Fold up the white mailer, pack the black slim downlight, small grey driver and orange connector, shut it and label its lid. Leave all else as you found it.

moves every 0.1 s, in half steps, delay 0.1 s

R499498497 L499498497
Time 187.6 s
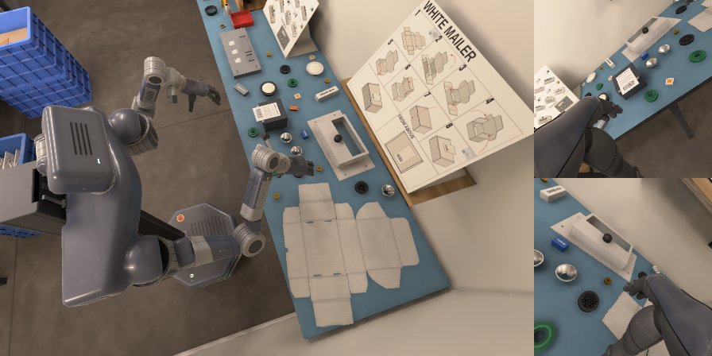C568 R520722346500600500595500532096t515488623i521606624m504606625r487607622l472604602e478721281 L430708415500600500405500468096t515512623i521394624m504394625r487393622l472396602e360718418

R499492497 L499492497
R499480497e500480500 L499478497e502480501
R499464497e498464499 L499464497e501466498
R497452497e500456500 L497454497e500456500
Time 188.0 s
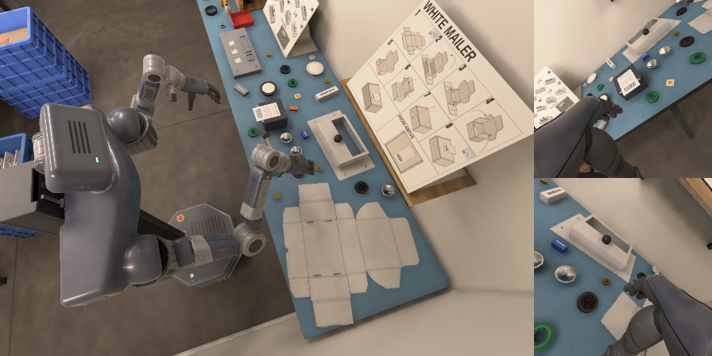C568 R520718346500600500595500532096t515488623i521606624m504606625r487607622l472604602e479719281 L430705415500600500405500468096t515512623i521394624m504394625r487393622l472396602e360716419

R497452497e502456501 L497452497e501454503
R499460497e500460500 L498458499e500460500
R501474498e496472498 L499474497e500476496
Re498488499
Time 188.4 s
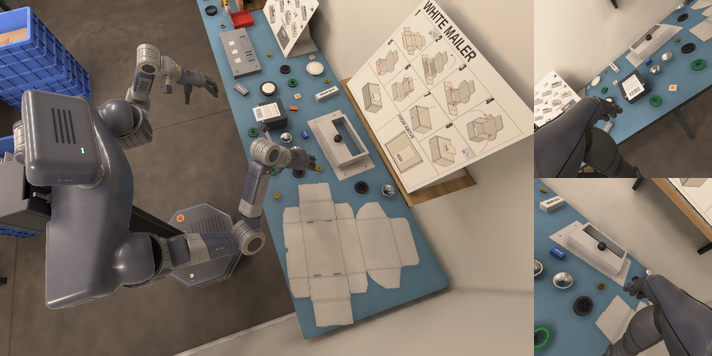C568 R520709346500600500595500532096t515488623i521606624m504606625r487607622l472604602e479710281 L430696415500600500405500468096t515512623i521394624m504394625r487393622l472396602e360707419

hold
hold
hold
hold
hold
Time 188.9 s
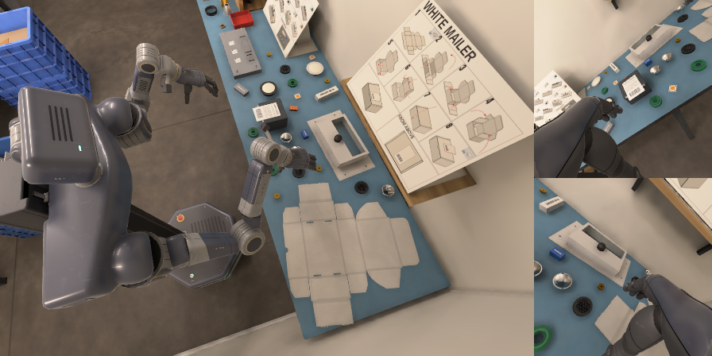C568 R520709346500600500595500532096t515488623i521606624m504606625r487607622l472604602e478708281 L430696415500600500405500468096t515512623i521394624m504394625r487393622l472396602e359706418

L499500497
L496504498499498502500
L495510498497498503500
L493516497494498504500
L491522496492496503500e484510486
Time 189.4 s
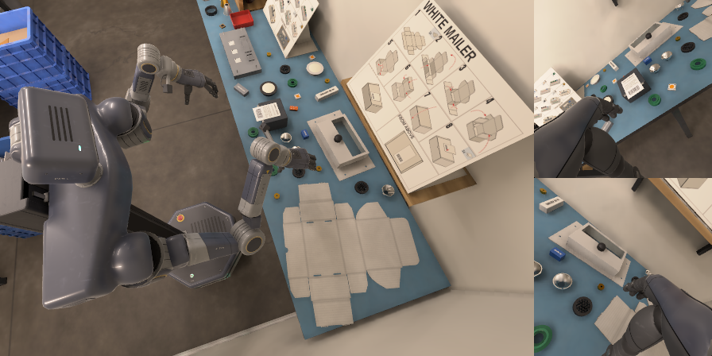C568 R521709346500600500595500532096t515488623i521606624m504606625r487607622l472604602e478708281 L429697415498600498406498467096t515512623i521394624m504394625r487393622l472396602e359706418

L489526495491496505500e479510484
L487532494490496507500e482512481
L486536492488494508500e482516477
L485542489486494507500e479518473
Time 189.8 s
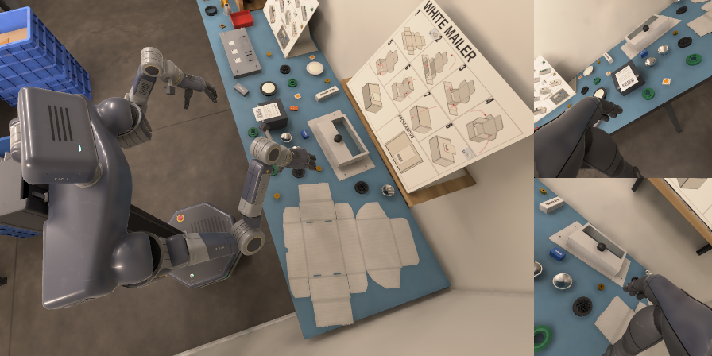C568 R520709346500600500595500532096t515488623i521606624m504606625r487607622l472604602e478708281 L427704414494599490407491464096t515512623i521394624m504394625r487393622l472396602e355709414

L484546486483494508500e479520469
L481548483483494508500e480522467
L481550478481494507500e480524462
L484552473480494506500e481524459
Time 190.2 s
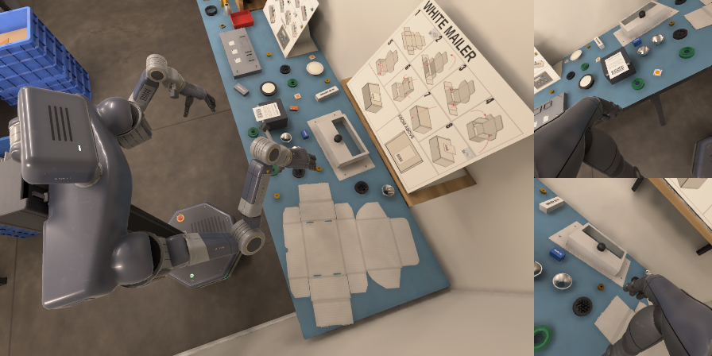C568 R520709346500600500595500532096t515488623i521606624m504606625r487607622l472604602e478708281 L423716410489596475410479462096t515512623i521394624m504394625r487393622l472396602e349715405

L486554467477494507500e483524455
L487554461477494507500e485526451
L491554456476494505500e485526450
L496552450475494502500e489528447
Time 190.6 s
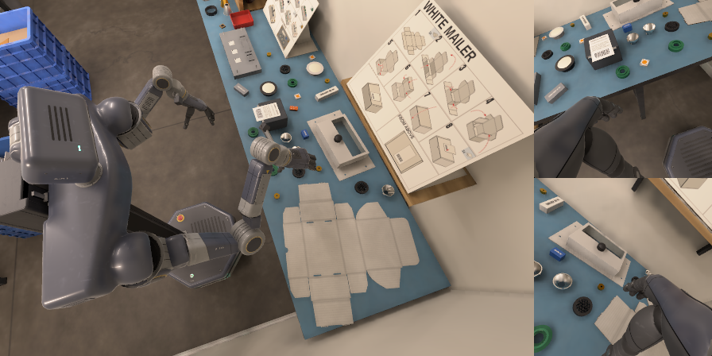C568 R520709346500600500595500532096t515488623i521606624m504606625r487607622l472604602e478708281 L420729402486589458413468462096t515512623i521394624m504394625r487393622l472396602e346721394

L499548445473496501500e495528443
L504544438474496499500e500528441
L512538435473496497500e505528441
L520532432474498495500
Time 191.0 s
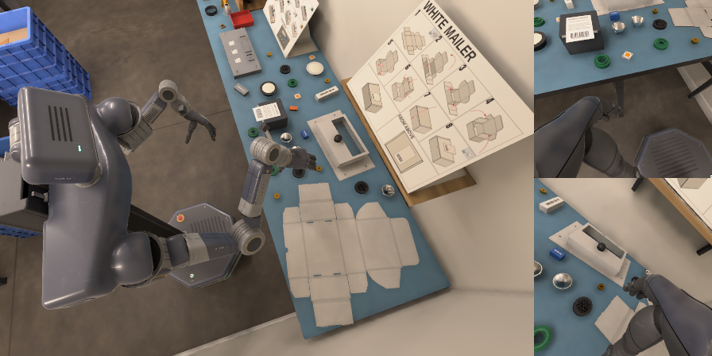C568 R520709346500600500595500532096t515488623i521606624m504606625r487607622l472604602e478708281 L421738388488579439414461467096t515512623i521394624m504394625r487393622l472396602e345727380

L527526431475500493500
L534518430476500489500e524528443
L540508430477500487500e533528442
L548498432478502486500e539526447
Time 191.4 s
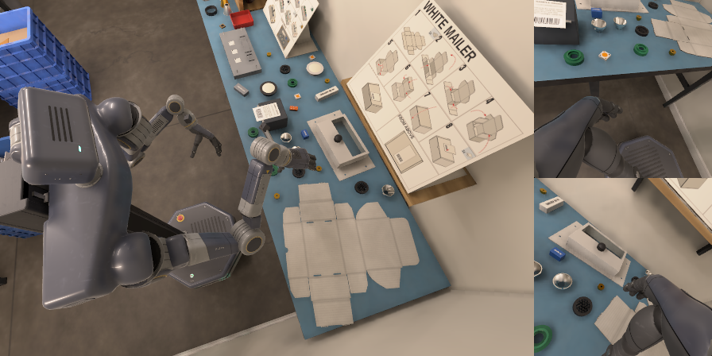C568 R520709346500600500595500532096t515488623i521606624m504606625r487607622l472604602e478708281 L428742374492568427412461473096t515512623i521394624m504394625r487393622l472396602e348732371

L556490435480502482500e544524452
L560480439483502479500e548524456
L562470445486504478500e554522463
L564462450488504477500e559520472
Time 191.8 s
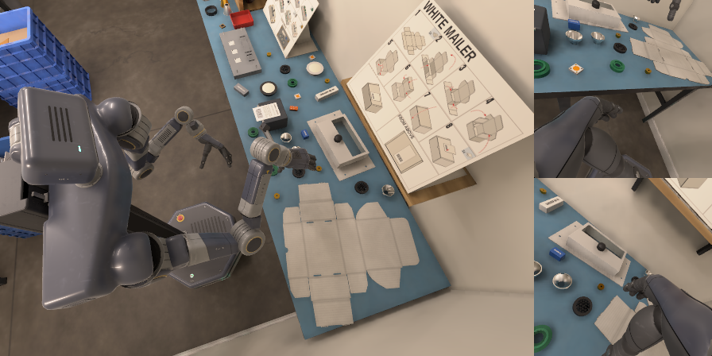C568 R521709346500600500595500532096t515488623i521606624m504606625r487607622l472604602e478708281 L441739360499557418406471480096t515512623i521394624m504394625r487393622l472396602e357737360

L565456457494504475500e562518480
L565450463496504474500e563516487
L562446469499506473500e566512495
L560444474503506475500e564508505
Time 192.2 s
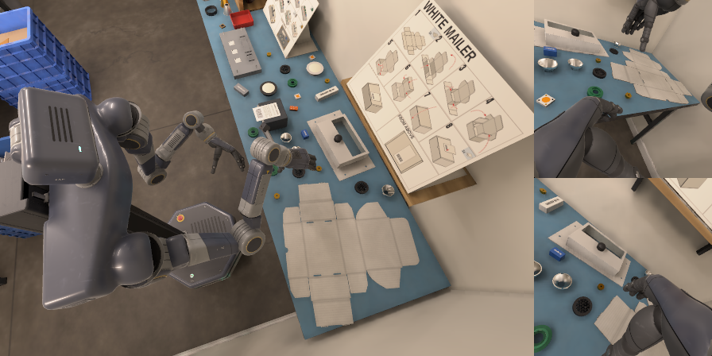C568 R521709346500600500595500532096t515488623i521606624m504606625r487607622l472604602e478708281 L458728351507552415401490486096t515512623i521394624m504394625r487393622l472396602e375742355

L557442482507504475500
R496500498 L550442485511504476500
L544444489514506478500e559502531
L540448494516506479500e552498541
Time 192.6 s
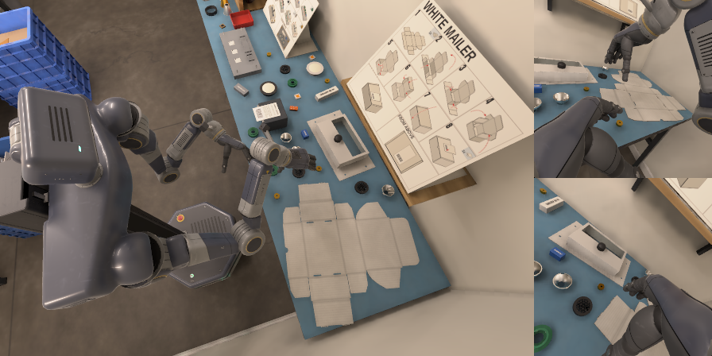C568 R520709346500600500595500532096t515488623i521606624m504606625r487607622l472604602e478708281 L468717348512556418401506490096t515512623i521394624m504394625r487393622l472396602e385743357

R498498499 L539452500521504479500e549496551
L531460499523504482500e542494552
L526468501524504485500e535490553
L523474504526504486500e529486557
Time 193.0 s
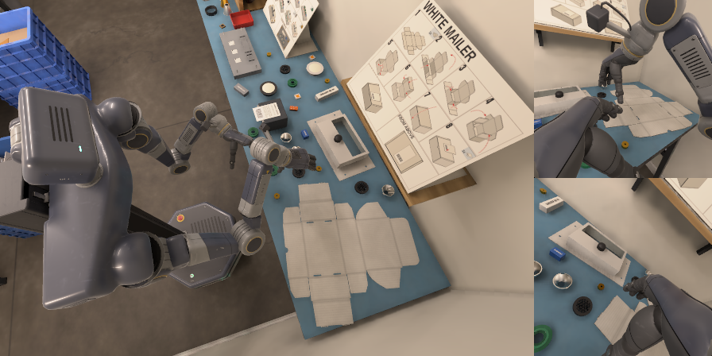C568 R520709346500600500595500532096t515488623i521606624m504606625r487607622l472604602e478708281 L477708348518566427402522495096t515512623i521394624m504394625r487393622l472396602e396742367

L518484508526502490500e521484560
L513492510527502493500e516482562
L509500513528502495500e510480561
L508506517528500497500e503476563
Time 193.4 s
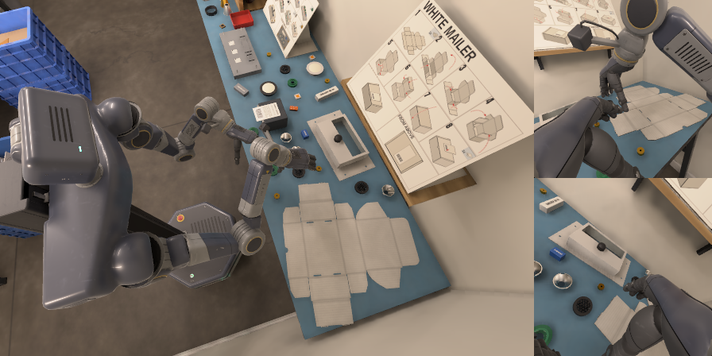C568 R520709346500600500595500532096t515488623i521606624m504606625r487607622l472604602e478708281 L481706351522578442404529503096t515512623i521394624m504394625r487393622l472396602e401738380

L504512520527500499500e497474560
L501520522528500502500e492474558
L498526523527500503500e488472556
L495528526526500505500e485472553
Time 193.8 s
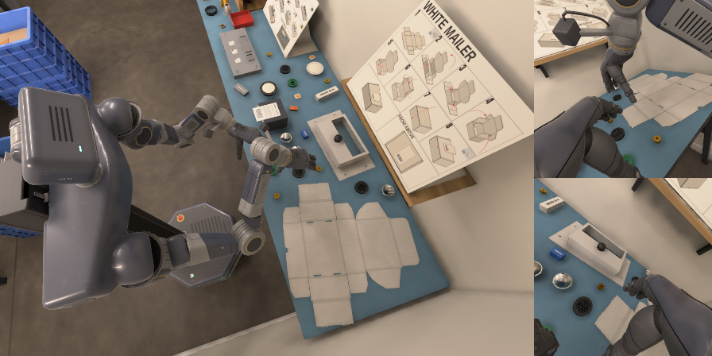C568 R520709346500600500595500532096t515488623i521606624m504606625r487607622l472604602e478708281 L482711357521590462404526510096t515512623i521394624m504394625r487393622l472396602e399731396

L493532530525500507500e482472549
L490534531523498508500e479470546
L487534529520498509500e477472542
L484534530520498509500e476472538
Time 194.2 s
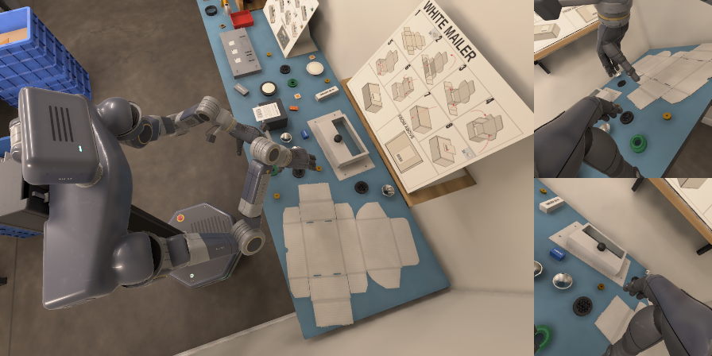C568 R520709346500600500595500532096t515488623i521606624m504606625r487607622l472604602e478708281 L480718365515596478403519513096t515512623i521394624m504394625r487393622l472396602e394725406

L484534530519498511500e478474534
L483532528517498510500e478474530
L481530527514498508500e478478525
L482528525512498508500e479480521
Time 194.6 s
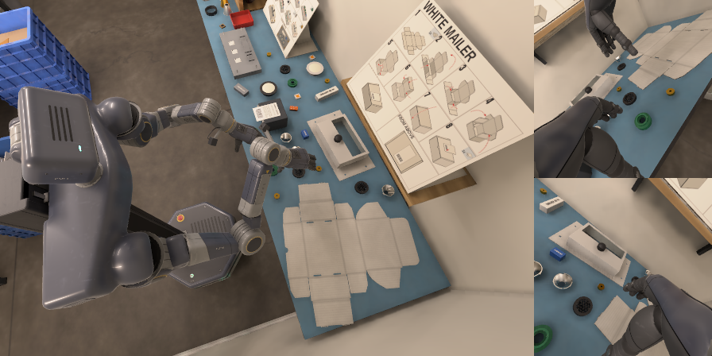C568 R520709346500600500595500532096t515488623i521606624m504606625r487607622l472604602e478708281 L477725371509599490401511513096t515512623i521394624m504394625r487393622l472396602e390721411

L483526523511498509500e483480519
L485522519509498509500e486482516
L486518516508500506500e488486512
L488514512506500505500e489490510
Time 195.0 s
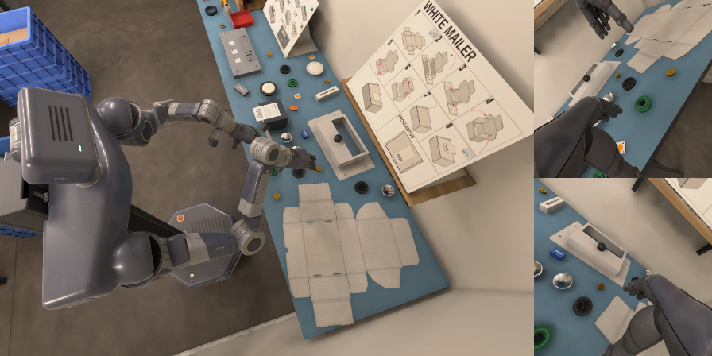C568 R520709346500600500595500532096t515488623i521606624m504606625r487607622l472604602e478708281 L473731377503600497401504513096t515512623i521394624m504394625r487393622l472396602e386717415

L490510508505498504500e492492507
L491506505e496494505
L496502500502500501500
hold
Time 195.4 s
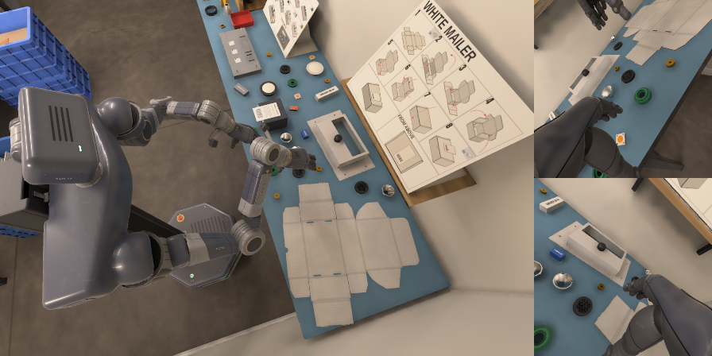C568 R520709346500600500595500532096t515488623i521606624m504606625r487607622l472604602e478708281 L472733379501600500401501512096t515512623i521394624m504394625r487393622l472396602e384715417

hold
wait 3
L497496497
hold
hold
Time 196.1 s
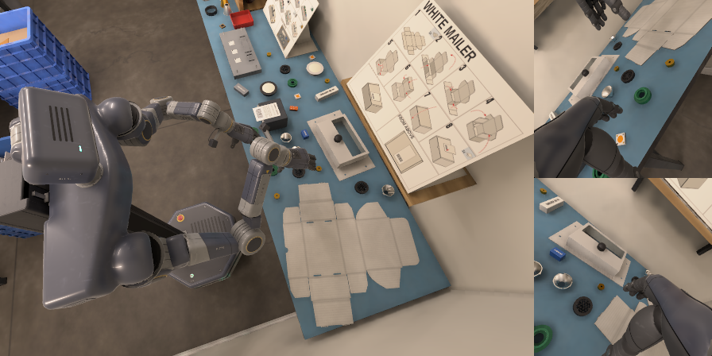C568 R520709346500600500595500532096t515488623i521606624m504606625r487607622l472604602e478708281 L471733379501600500401501512096t515512623i521394624m504394625r487393622l472396602e384715417

hold
B501497501
B503488503
B507474505
B510461508
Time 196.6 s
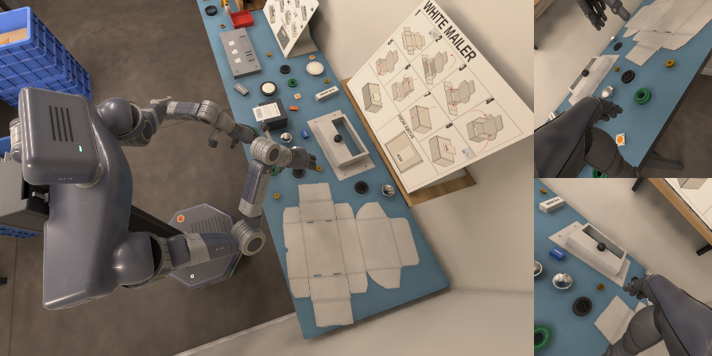C568 R521709346500600499595500532096t515488623i521606624m504606625r487607622l472604602e480708280 L472733378501600500401501512096t515512623i521394624m504394625r487393622l472396602e385715416

B513451510
B515445512
B515443512
B514445512
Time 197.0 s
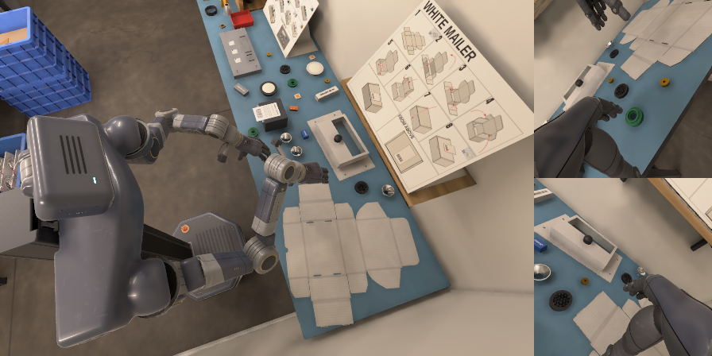C568 R532709331500600500594500535096t515488623i521606624m504606625r487607622l472604602e492709265 L482733362501600501400501509096t515512623i521394624m504394625r487393622l472396602e393715398

B513452511
B510462509
B507474505
B503488502
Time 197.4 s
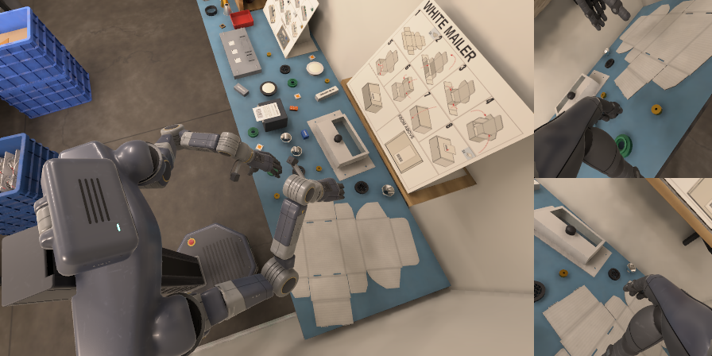C568 R543709317500600500592500538096t515488623i521606624m504606625r487607622l472604602e505708251 L492733347501600501400500505096t515512623i521394624m504394625r487393622l472396602e402715380

hold
hold
hold
hold
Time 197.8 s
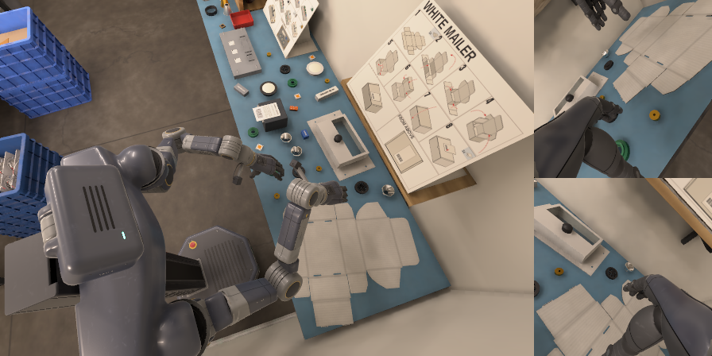C568 R544709316500600500592500538096t515488623i521606624m504606625r487607622l472604602e507708248 L493733345501600500400501505096t515512623i521394624m504394625r487393622l472396602e403715377

hold
hold
hold
hold
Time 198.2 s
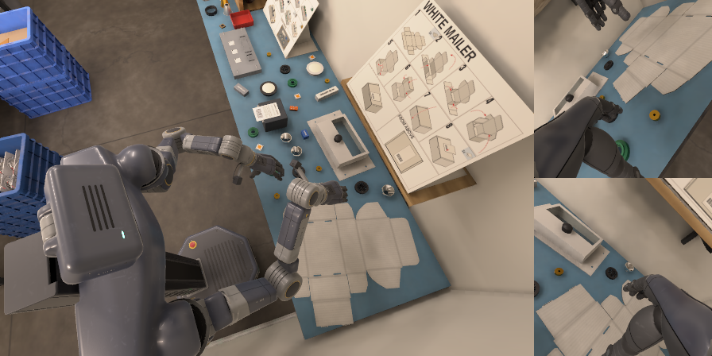C568 R545709316500600500592500538096t515488623i521606624m504606625r487607622l472604602e507708248 L494733345501600501400501505096t515512623i521394624m504394625r487393622l472396602e403715378

R506516460497500501500
R516532420496498500500 L500500496t500496501i500504501m500504500r500504500l500503502
R519540401496498500500 L506502492501500498500t500490503i500505502m500503501
R518540403495498502500 L511502488t500498501i500504501m500503500l500502501
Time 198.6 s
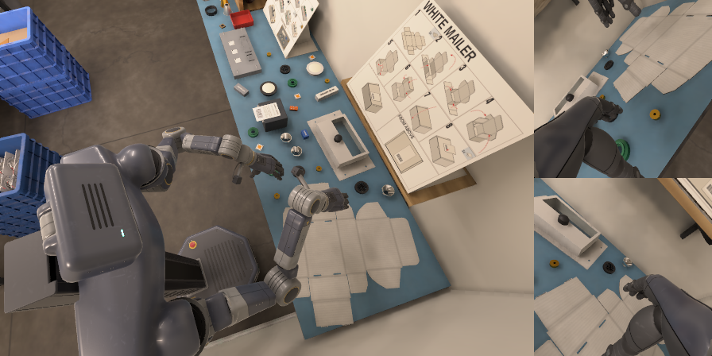C568 R546712308500600498592501539096t515488623i521606624m504606625r487607622l472604602e506713242 L493733345501600500400501505096t515511623i521396625m504395625r488394622l472396603e403715377

R516538407495498502500 L511504488499500497500t500495501i500503501m500501500r500504500l500502501
R517538409495496502500 L513506489500498496500t500485502i500508502m500504500r500506500l500504502
R517538409493496501500 L513506489500498496500t500497500i500504500m500504500
R518538407493498501500e471528444 L512504486500500496500i500501499m500504500r500505500l500503501
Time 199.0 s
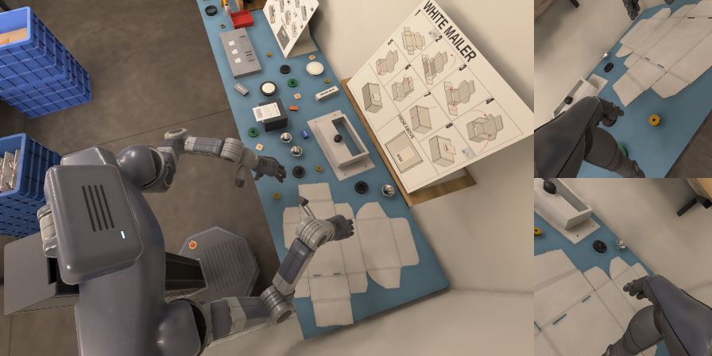C568 R550721287499600494591503541096t515488623i521606624m504606625r487607622l472604602e501722229 L496734343503600500400503505086t515502626i521402627m504398626r488401622l472402606e405717376

R516538407495498502500e468526446 L512504486t500505498i500499499m500504500
R516538407495498502500e464526453 L511506488499500497500t500500499i500501499m500504500r500505500l500502501
R516536407494498499500e463524460 L511506488500498496500t500497500i500503500m500504500
R518534407494498499500 L511504488500498496500t500496500i500503500m500504500r500505500l500502501
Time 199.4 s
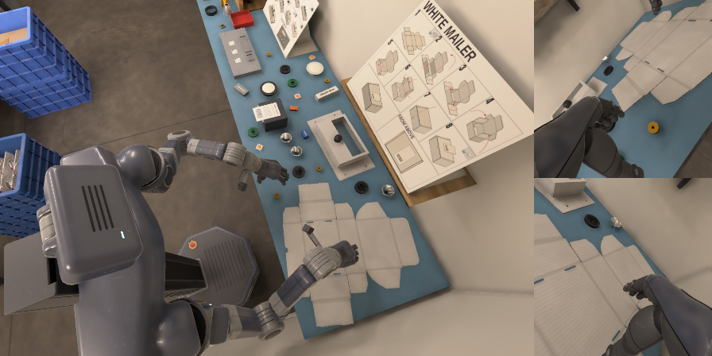C568 R554730267498599490591506542096t515488623i521606624m504606625r487607622l472604602e493728217 L499735340505600500400505505082t515502625i521405626m504404626r488406622l473408608e407718375

R518534407495498502500 L510504485500500496500t500496500i500504500m500505500l500502501
R518534407495498502500 L510504485500500496500m500505500r500505500l500504501
R516536407493498501500 L506504485t500497500i500503500m500505500
R515538408493498501500 L504502484499500497500t500497500i500504500m500505500r500505500l500504500
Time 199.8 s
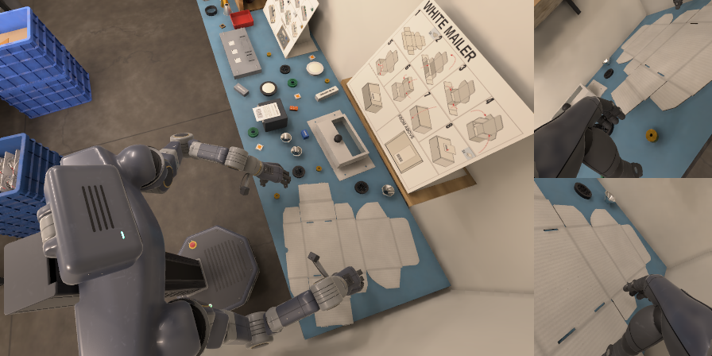C568 R559737246498599486590508543096t515488623i521606624m504606625r487607622l472604602e486733210 L502737338508600500400508504072t515497625i521409626m504410626r488412622l473411609e409720374

R514538419496498500500 L501500485500500496500t500497500m500505500r500504500l499500499
R512536436496498500500 L501500485500500496500t500493500i500507500m500505500r500505500l499498499
R506522463 L500502487500498496500t500497500i500504500m500505500r500504500l499497498
L500502487t500494500i500507500m500505500r500505500l499501498
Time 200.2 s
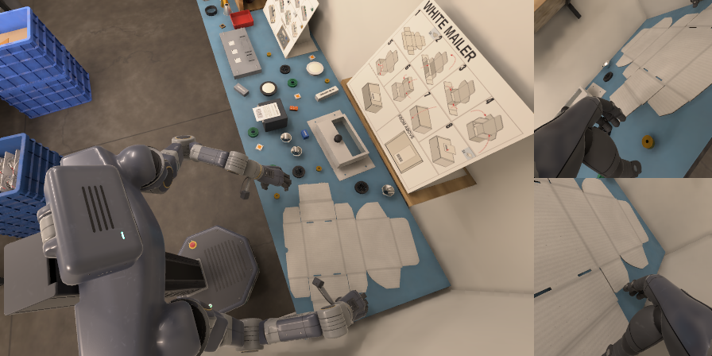C568 R562746229498598482589510545096t515488623i521606624m504606625r487607622l472604602e480735207 L503737334511599500401511504063t515493625i521414626m504416626r488417622l473417611e410721372

L499502488499500497500m500505500l499499499
L499500488499500497500i500504500m500506500r500504500l499492498
L499500490t500496500i500505500
L499500490499500497500t500496500
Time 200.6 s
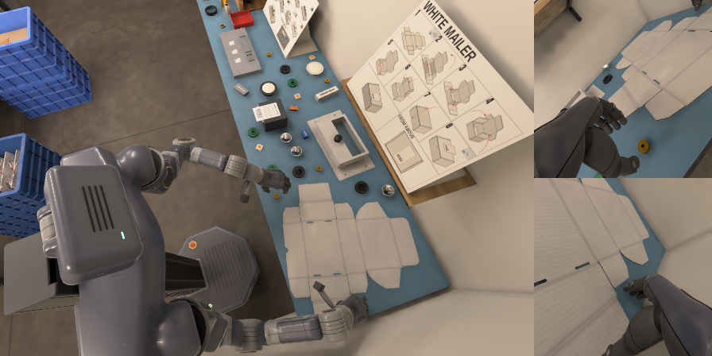C568 R562747227498598481589511545096t515488623i521606624m504606625r487607622l472604602e479735206 L504738332513599500401513503050t515487625i521421626m504423626r488422622l472414610e410723371

L499500493t500496500
Lt500494499i500504499m500502499
Lt500498500i500500499m500500499l500506501
Li500499500m500499500l500513501
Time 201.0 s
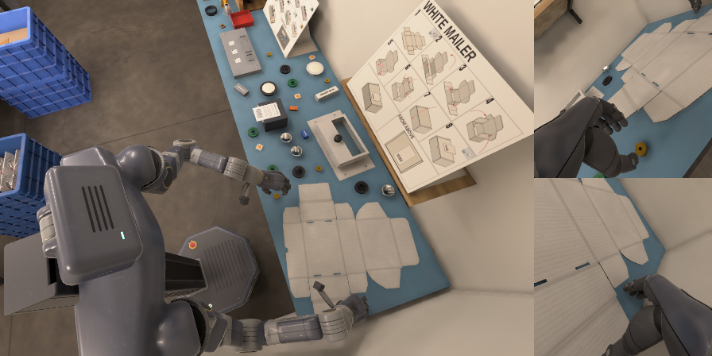C568 R562747227498598481589510545096t515488623i521606624m504606625r487607622l472604602e479735206 L504738330514599500401514503041t515482625i521426625m504426625r488424622l472409609e410724370

Ll500511500
hold
R496498498 L497500501
hold
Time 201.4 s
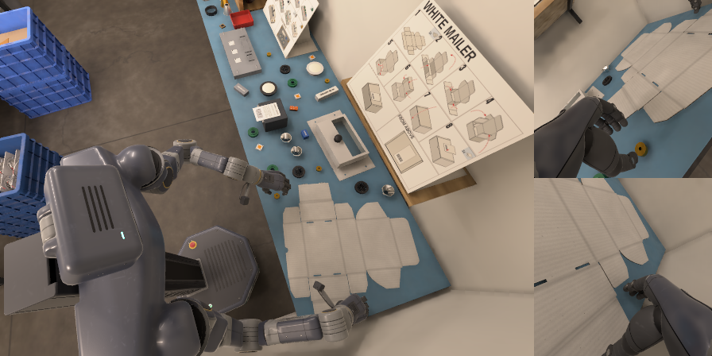C568 R562747227498598481589510545096t515488623i521606624m504606625r487607622l472604602e479735206 L504738330514599500401514503042t515482625i521425625m504425625r488424622l472422609e410724370

L497500501
R497498501
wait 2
L500520500501500507500
L500544500500500516500e514496503
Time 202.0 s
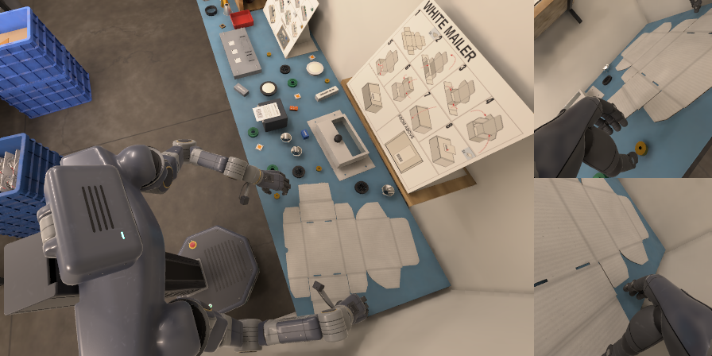C568 R562747227498598481589510545096t515488623i521606624m504606625r487607622l472604602e479735206 L504738330514599500401514503042t515482625i521425625m504425625r488424622l472422609e410724370

L500554500501500519500e516496504
L500550500500500516500e513498500
L498542499500500509500
R498498499 L496532498501500503500
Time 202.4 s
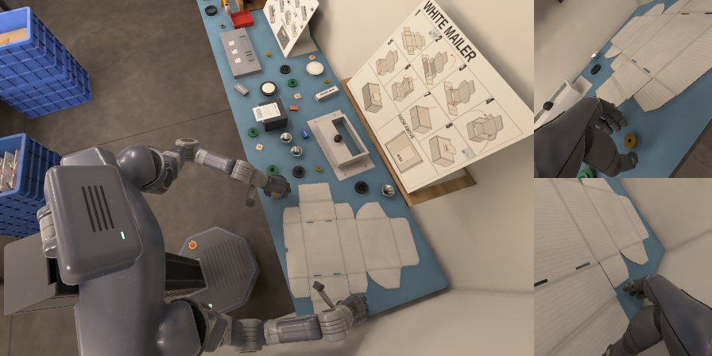C568 R562747227498598481589511545096t515488623i521606624m504606625r487607622l472604602e479735206 L504749331502600500400502503042t515482625i521425625m504425625r488424622l472422609e413723370

L497518501
hold
hold
hold
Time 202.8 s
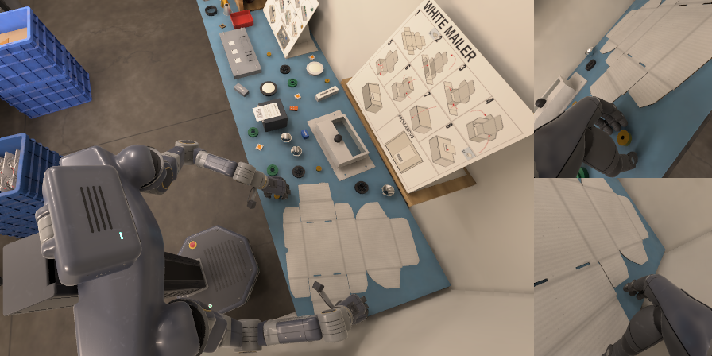C568 R562747227498598481589510545096t515488623i521606624m504606625r487607622l472604602e479735206 L504752330500600500400500503042t515481624i521425625m504425625r488424622l472422609e412724369

L497504501t500496500i500504500m500504500r500504500l500504500
L497502501t500495500i500505500m500505500r500505500
Lm500505500r500505500l500505500
Lt500494500i500506500m500505500r500505500l500505500
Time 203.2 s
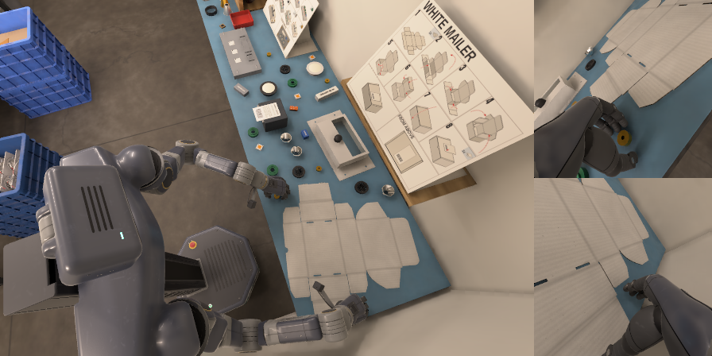C568 R562747227498598481589511545096t515488623i521606624m504606625r487607622l472604602e479735206 L504752330500600500400500503039t515481625i521427626m504428625r488427622l472425609e412724369

L500502500i500505500m500505500r500505500l500505500
L500502500t500494500i500505500m500505500r500505500l501505500
Lt500492499i500506500m500505500r500505500l501505500
Lt500492499i500506500m500505500r500505500l500505500
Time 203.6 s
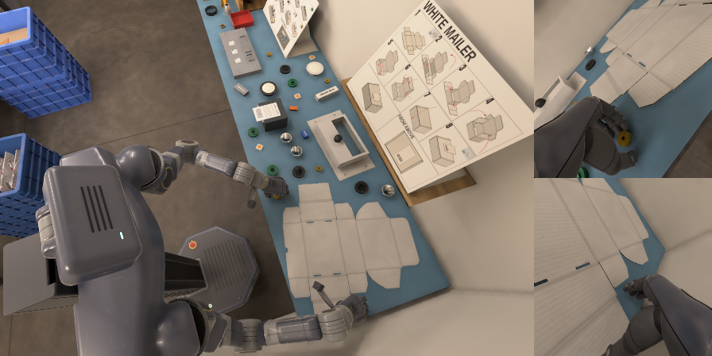C568 R562747227498598481589510545096t515488623i521606624m504606625r487607622l472604602e479735206 L503752330500600500400500503031t515479625i521433626m504434625r488433622l472431609e412724369

Lt500492499i500506500m500505500r500505500l500505500
Lt500494500i500506500m500505500r500505500l500505500
Lt500501500i500507500m500501500r500505500l500505500
Lt500498499i500503499m500502499r500506500l500506500
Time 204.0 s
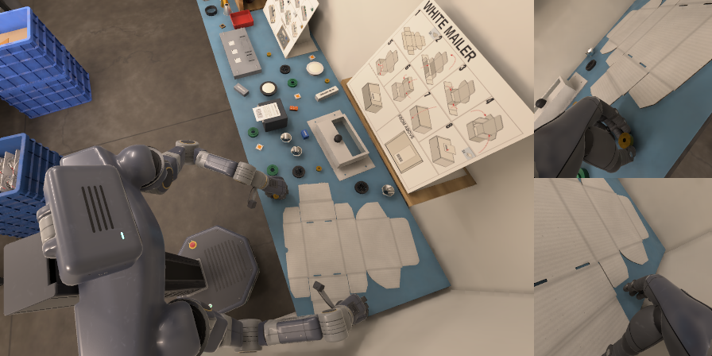C568 R562747227498598481589510545096t515488623i521606624m504606625r487607622l472604602e479735206 L504752330501600500400501503019t515473625i521439626m504439626r488440622l472438609e412724369

Lt500492498i500505498
Lt501487497i500506497m500503498
Lt501487497i500507497m500504498
Li499508497m500505498r500501500l500501500
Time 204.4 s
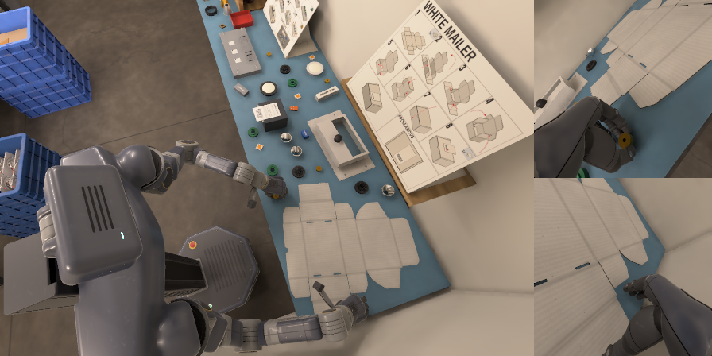C568 R562747227498598481589510545096t515488623i521606624m504606625r487607622l472604602e479735206 L504752330501600500400501503018t515472624i521440626m504439626r488446622l472444609e412724369

Li499508498
hold
L497498501
L497482501
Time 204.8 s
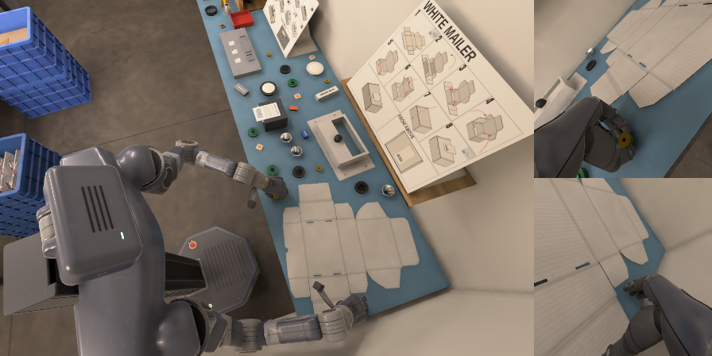C568 R562747227498598481589510545096t515488623i521606624m504606625r487607622l472604602e479735206 L504752330501600500400501503017t515471624i521440626m504439625r488446622l472445609e412724369

L497464505t500490498i500507498
L500462538t500492498i500506498m500504499
L499470574
L494482592i499505498e463474526
